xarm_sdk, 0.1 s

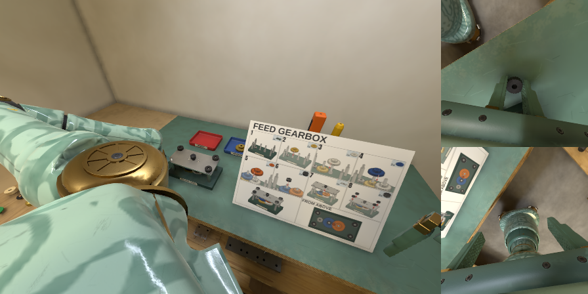R 410 -27 249, 0 0 -100, 0 -100 0, 110. L 123 546 14, 0 1 -100, 3 100 1, 25. Base. Head 62 39. Camera 131 75 525, 37 69 -63, 88 -47 0
right.set_servo_cartesian([410.4, -26.9, 249.3, -180.0, 0.0, 0.0])
right.set_gripper_position(850)
left.set_servo_cartesian([123.3, 545.6, 14.5, 179.7, 0.1, 178.5])
left.set_gripper_position(193)
base.move(0.0, 0.0, 0.0)
head.move(62.0, 38.8)

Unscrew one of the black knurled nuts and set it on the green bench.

right.set_servo_cartesian([410.7, -26.4, 249.1, -180.0, 0.0, 0.0])
left.set_servo_cartesian([123.0, 544.9, 12.2, 179.8, 0.1, 178.6])
left.set_gripper_position(0)
base.move(-0.1, 0.0, 0.0)
